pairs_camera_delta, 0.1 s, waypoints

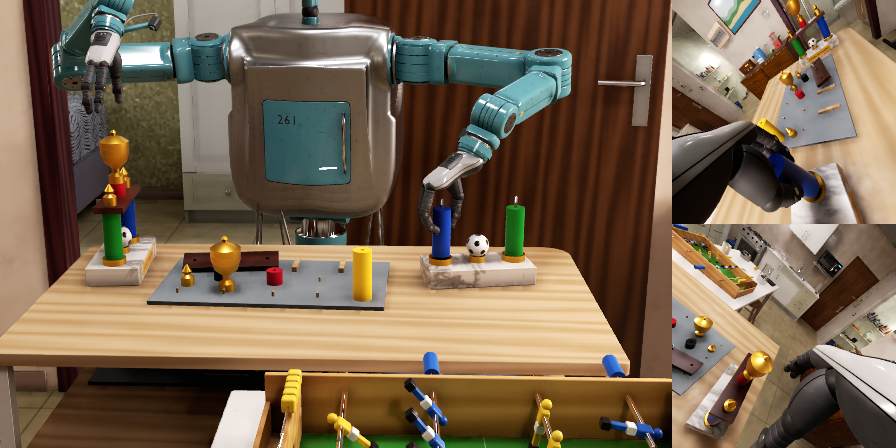R -449 -239 1939, 1 96 28, -18 27 -94, 96, tips 15 -12 123, 21 106 124, 4 106 125. L 195 1 1833, 1 96 28, 86 -15 49, 25, tips 16 -25 124, 24 -65 125, 6 -65 125. Base. Camera 617, -1 -96 -27

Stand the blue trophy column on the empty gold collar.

R: position x=+0 y=+0 z=+0 | L: position x=+0 y=+3 z=+1 rotation rx=-0.1 ry=+0.0 rz=+0.0 grip=-15 thumb thumb_x=+0 thumb_y=-5 thumb_z=-1 index index_x=-1 index_y=+2 index_z=-1 middle middle_x=+0 middle_y=+3 middle_z=-1 | base forward=+0 left=+1 turn_left=+0.0
